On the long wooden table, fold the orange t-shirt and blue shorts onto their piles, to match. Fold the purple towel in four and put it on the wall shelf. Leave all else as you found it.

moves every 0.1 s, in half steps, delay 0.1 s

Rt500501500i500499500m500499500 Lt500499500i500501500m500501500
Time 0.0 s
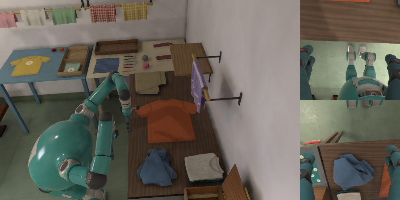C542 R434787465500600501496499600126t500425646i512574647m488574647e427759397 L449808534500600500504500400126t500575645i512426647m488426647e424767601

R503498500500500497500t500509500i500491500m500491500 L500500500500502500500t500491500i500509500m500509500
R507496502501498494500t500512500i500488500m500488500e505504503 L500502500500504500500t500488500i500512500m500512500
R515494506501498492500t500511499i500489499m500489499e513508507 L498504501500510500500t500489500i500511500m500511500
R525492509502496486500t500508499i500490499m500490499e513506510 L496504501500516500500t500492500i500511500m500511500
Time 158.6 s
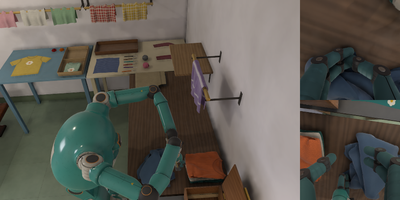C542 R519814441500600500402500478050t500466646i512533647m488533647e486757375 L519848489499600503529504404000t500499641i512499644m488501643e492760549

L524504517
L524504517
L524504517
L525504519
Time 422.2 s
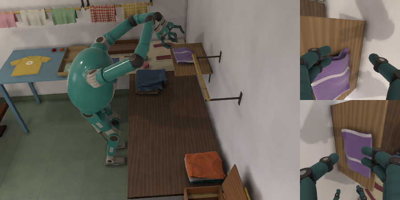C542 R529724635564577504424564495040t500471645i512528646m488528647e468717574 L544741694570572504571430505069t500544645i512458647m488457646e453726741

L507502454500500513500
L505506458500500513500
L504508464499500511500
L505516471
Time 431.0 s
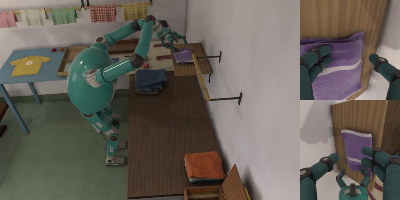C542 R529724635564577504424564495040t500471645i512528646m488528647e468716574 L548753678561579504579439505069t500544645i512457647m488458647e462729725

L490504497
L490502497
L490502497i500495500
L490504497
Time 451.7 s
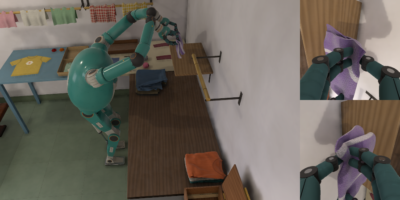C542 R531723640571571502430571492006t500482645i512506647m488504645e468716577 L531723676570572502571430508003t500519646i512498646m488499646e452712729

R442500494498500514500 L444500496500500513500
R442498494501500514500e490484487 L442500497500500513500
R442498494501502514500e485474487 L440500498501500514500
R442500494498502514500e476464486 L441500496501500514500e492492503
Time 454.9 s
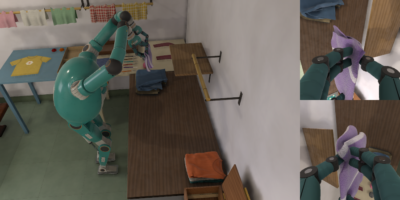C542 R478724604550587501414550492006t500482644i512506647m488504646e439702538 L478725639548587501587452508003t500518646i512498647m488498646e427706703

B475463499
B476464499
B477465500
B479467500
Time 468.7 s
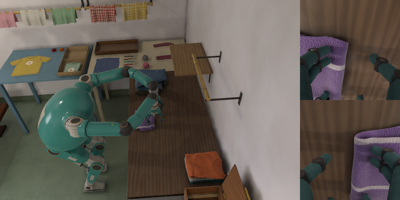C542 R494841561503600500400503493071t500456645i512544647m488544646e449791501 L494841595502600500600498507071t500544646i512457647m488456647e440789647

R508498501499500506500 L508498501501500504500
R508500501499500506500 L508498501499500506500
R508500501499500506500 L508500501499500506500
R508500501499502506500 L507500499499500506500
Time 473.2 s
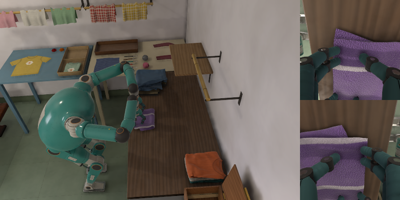C542 R462843559508600500401508494039t500472646i512527647m488528647e445789486 L460844593509600501599491507031t500524644i512475646m488476646e434788664

R501508502t500499500e500500500 L499508498t500504501
R501508502501500502500 L499508498i500499500m500498500
R502506499 L500506500500500503500t500502501
Rt500499500 Lt500502501
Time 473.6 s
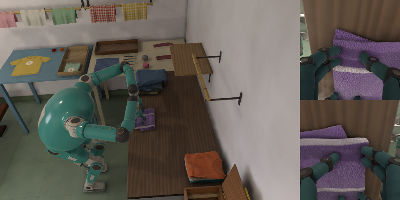C542 R462844559508600501400508494039t500472645i512528646m488528646e445789486 L460845593508600501599492507035t500527645i512475646m488475646e434788664

R500502500 L500502500m500497500
Li500498500
Lt500502500m500496501
R500504500t500499500i500500501 L500504500
Rm500501501
R502504499t500498500 L500506500
R502504499 Li500498501
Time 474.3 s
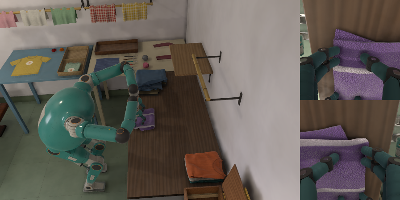C542 R462844559508600501401508494040t500471645i512528647m488528647e445790486 L460846593508600501599492507037t500528645i512474646m488474646e434788664

R502506499
hold
hold
L500506500
R502506499t500498501i500500499
hold
Rm500502500 Lm500497502
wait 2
Lm500497501
R503506500t500504500i500496500m500496500 L503506500502500499500t500496500i500504500m500505500
R506506501499498498500m500495500 L506506501500502497500i500505500m500506499
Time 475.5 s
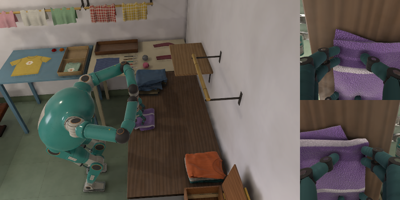C542 R462845559508600501401508494038t500472645i512528646m488527646e445790486 L460846593508600501599492507036t500527645i512474647m488474647e434788664

R507506499t500505500 L508506501501502494500t500495500i500505500
R507506499499500498500t500504500i500496500m500495500 Lt500495500i500505500m500506500
R507506499500500497500t500504500m500495500 L506506501500500497500t500496500i500505500
R507506499499500496500t500504500i500496500 L508506501499500496500t500495500i500505500m500505500
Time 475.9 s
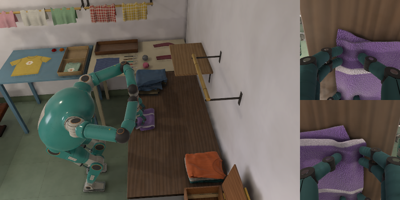C542 R463845559510600500401510493030t500476645i512524646m488523646e445790487 L461846593511599501599489506026t500523645i512480647m488479647e434788664

R507506499499500496500t500504500m500495500 L508506501501500494500t500495500i500505500m500506500
R507506499499500496500t500504500i500496500m500495500 L508506501501500494500t500495500i500505500
R508506501501500494500t500504500m500495500 L508506501502500493500t500494500i500505500m500506500
R510506500501500494500t500505500i500496500m500495500 L507506502501500492500t500494500i500506500m500507500
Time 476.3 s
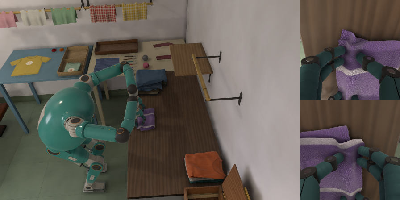C542 R464845559513599500401513493024t500480645i512522646m488520647e445790487 L462845593515599501599485506020t500520646i512484647m488482647e434788664

R510506500501500494500t500505500i500496500m500494500 L507506502501500492500t500493499i500506499m500502499
R507506499501500492500t500505500i500496500m500494500 L510506503t500499499i500507499
R507504499499500493500t500505500i500496501m500494500 Li500507499
Rt500506499i500495500m500493499
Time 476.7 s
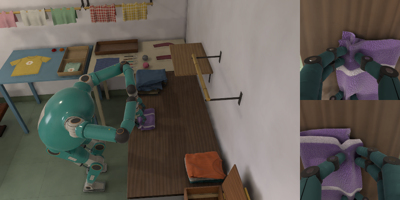C542 R466844560518598501402519493017t500483646i512519647m488516648e445789486 L464845593519598501598481506016t500518646i512488647m488483647e434788664

R506506498t500507499i500495500m500493499 Li500507499m500501500
Rt500502499i500494499m500492499 Li500507499
Ri500494499m500497499 Li500507499
Ri500494500 Lt500495498i500504498m500502499
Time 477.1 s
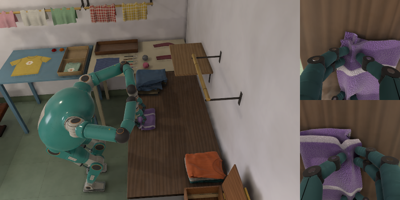C542 R466844560519598501402519493014t500483646i512516647m488513648e445789486 L464845593519598501598481506015t500520646i512491648m488484647e434788664

Ri500494500 Lt500488496i500509496m500507498
Ri500493499 Lt500482493i500514493m500512496
Rt500503499i500495499 L502506503t500481492i500514493m500512495
Rt500509497i500493497m500493498 L502508503i500513494m500510496
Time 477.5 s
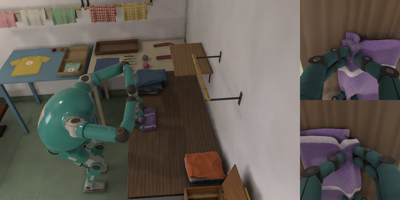C542 R466844560519598501402519493014t500483646i512514648m488513647e445789486 L464845593519598501598481506007t500515645i512493646m488489645e434788664

Rt500515494i500488495m500488496 Li500513494
Rt500520491i500485493m500485493
Rm500486494
hold
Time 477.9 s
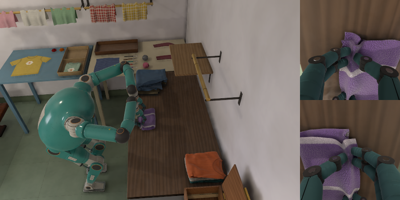C542 R466845560519598501402519493005t500488645i512509645m488510646e445789486 L464846593519598501598481506005t500514644i512494646m488490644e434788664

Ri500489496
R502500499 L501502502
R503494500 L501494502
R503486500 L501484502
R503476500 L503476500
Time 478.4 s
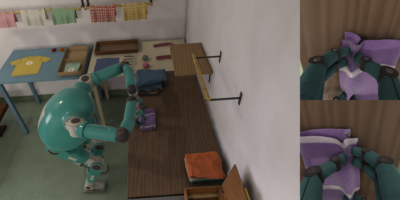C542 R467844560519598501402519493004t500488645i512509646m488509646e445789486 L464845593519598501598481506005t500514644i512494646m488490644e434788664

R504468502 L504470499
R506466501 L504466499
R506470501 L506468501
R510468503 L508470501
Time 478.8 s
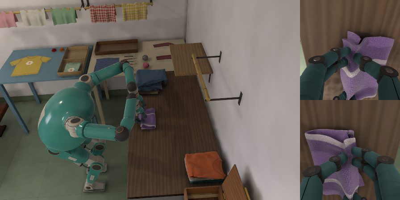C542 R468836560519598501402519493004t500488645i512509646m488509646e444786487 L465837593519598501598481506005t500514644i512494646m488490644e434784664

R511472501 L510472500
R508480501 L510478500
R506488501 L506488501
R503494500 L503494500
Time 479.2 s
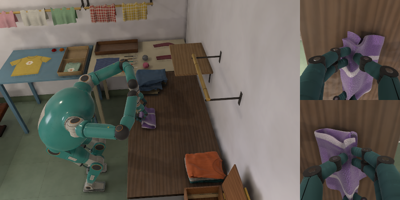C542 R469832560518598501402519493004t500488645i512509646m488509646e444784488 L467833593519598501598481506005t500514644i512494646m488490644e434782663

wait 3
Rt500514494i500490496m500490496
Rt500507497i500496498m500496498
Rt500499500i500503500m500504500
Rt500496501i500506501m500506501
Rt500496501i500505501m500505501
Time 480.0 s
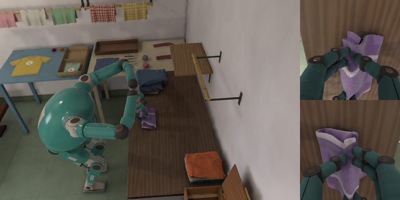C542 R469831560519598501402519493008t500487645i512512646m488512646e444783488 L467832593519598501598481506005t500514644i512494646m488490644e434782663

Rt500497500i500504500m500504500
Rt500499500i500501500m500501500
hold
hold
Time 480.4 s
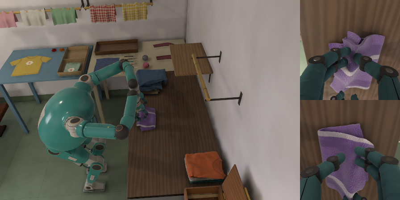C542 R469831560519598501402519493015t500483645i512516647m488516647e444783488 L467832593519598501598481506005t500514644i512494646m488490644e434782663

hold
hold
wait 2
L503498500
R499498498500500497500 L506494501
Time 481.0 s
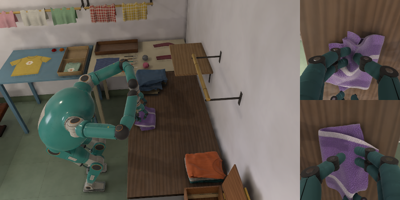C542 R469831560519598501402519493015t500483646i512516647m488516647e444783488 L467832594519598501598481506005t500514644i512494646m488490644e434782663

R495498497 L508488501500500503500
R492498496500500497500 L511482501
R491498495502500496500 L520478502500500503500
R491496495501500494500 L525474503501498504500
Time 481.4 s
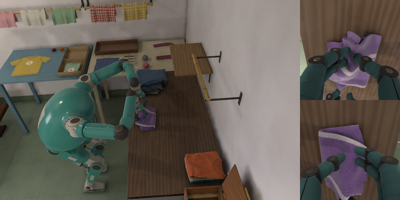C542 R468831559521598501403521493015t500483646i512516647m488516647e444783486 L470829594517598501598483506005t500514644i512494646m488490644e434781662

R489496493501500494500 L528476503501498504500
R488496494501500494500 L529478505500500503500
R489498496501500494500 L532480505500500503500
R489500496501500494500 L534484504501500504500
